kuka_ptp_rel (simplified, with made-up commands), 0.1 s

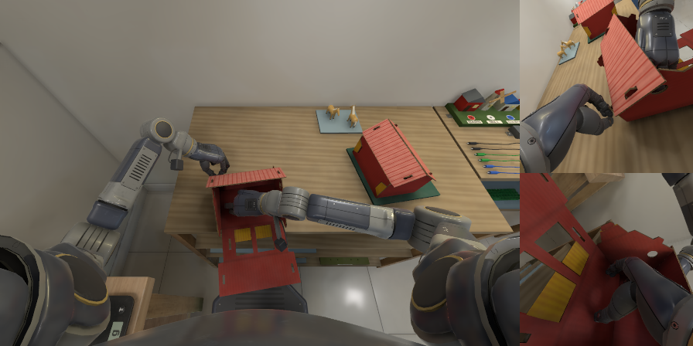R joints 43 45 -114 103 30 -38 -20, 363 44 866, 41 6 -91, -3 100 5, 81, tips 9 -1 124, 19 95 125, 6 95 125, -10 41 64, -21 39 59. L joints 48 41 -65 81 70 -83 -49, 464 146 911, -15 -3 -99, -34 94 3, 0, tips 15 -40 124, 20 -51 122, 7 -60 125, -10 -40 66, -22 -39 59. Torso joints 662. Base. Head 0 58. Camera 97 -1 1509, 53 0 -85, 0 -100 0

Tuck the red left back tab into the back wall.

R: GRIP(81.5)
L: PTP_REL {A1 -0.10, A2 -0.50, A3 -0.20, A4 0.93, A5 -1.57, A6 0.67, A7 2.77}
L: GRIP(0.0)
